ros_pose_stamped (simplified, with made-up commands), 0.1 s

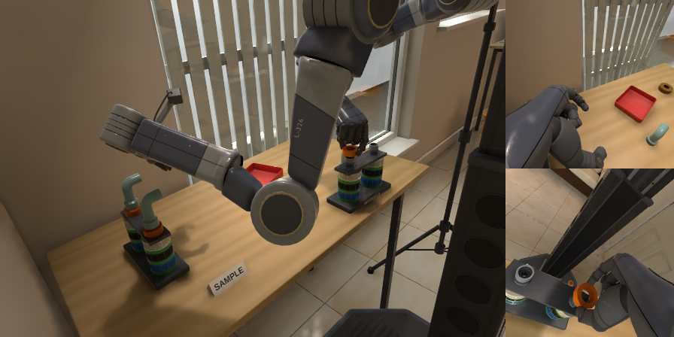R 230 -31 167, 0 0 -100, -98 18 0, 22, tips 15 21 124, 15 72 125, 7 45 62, -10 43 56, -22 42 51. L 423 321 202, -10 -59 -80, -99 17 0, 43, tips 15 -7 120, 15 -86 120, 6 -43 74, -10 -40 66, -21 -39 60. Base. Camera -208 634 534, 70 -54 -46, -65 -76 -9
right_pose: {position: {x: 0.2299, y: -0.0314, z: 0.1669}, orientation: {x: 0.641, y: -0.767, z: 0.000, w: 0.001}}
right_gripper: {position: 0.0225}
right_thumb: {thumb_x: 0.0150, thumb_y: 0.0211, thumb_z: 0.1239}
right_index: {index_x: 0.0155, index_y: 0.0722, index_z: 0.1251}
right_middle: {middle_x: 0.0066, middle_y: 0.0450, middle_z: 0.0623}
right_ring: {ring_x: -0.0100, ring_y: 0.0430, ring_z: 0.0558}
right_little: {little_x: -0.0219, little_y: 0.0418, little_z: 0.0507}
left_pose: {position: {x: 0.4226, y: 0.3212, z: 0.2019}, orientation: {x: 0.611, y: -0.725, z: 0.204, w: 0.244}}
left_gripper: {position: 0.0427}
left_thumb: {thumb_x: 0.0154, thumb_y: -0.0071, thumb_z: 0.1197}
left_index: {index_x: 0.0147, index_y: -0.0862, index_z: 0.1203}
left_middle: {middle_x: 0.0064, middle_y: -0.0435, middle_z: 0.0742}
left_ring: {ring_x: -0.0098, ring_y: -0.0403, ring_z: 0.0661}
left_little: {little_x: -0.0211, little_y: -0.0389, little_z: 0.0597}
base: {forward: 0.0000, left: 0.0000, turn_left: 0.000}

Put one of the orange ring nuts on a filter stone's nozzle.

right_pose: {position: {x: 0.2302, y: -0.0315, z: 0.1639}, orientation: {x: 0.641, y: -0.767, z: 0.000, w: 0.001}}
right_gripper: {position: 0.0070}
right_thumb: {thumb_x: 0.0154, thumb_y: 0.0348, thumb_z: 0.1210}
right_index: {index_x: 0.0170, index_y: 0.0583, index_z: 0.1221}
right_middle: {middle_x: 0.0066, middle_y: 0.0442, middle_z: 0.0628}
right_ring: {ring_x: -0.0101, ring_y: 0.0433, ring_z: 0.0557}
right_little: {little_x: -0.0211, little_y: 0.0410, little_z: 0.0514}
left_pose: {position: {x: 0.4226, y: 0.3211, z: 0.2019}, orientation: {x: 0.611, y: -0.725, z: 0.204, w: 0.244}}
left_gripper: {position: 0.0429}
left_thumb: {thumb_x: 0.0153, thumb_y: -0.0078, thumb_z: 0.1192}
left_middle: {middle_x: 0.0064, middle_y: -0.0434, middle_z: 0.0741}
left_ring: {ring_x: -0.0098, ring_y: -0.0404, ring_z: 0.0657}
left_little: {little_x: -0.0209, little_y: -0.0393, little_z: 0.0595}
base: {forward: 0.0000, left: -0.0001, turn_left: 0.000}
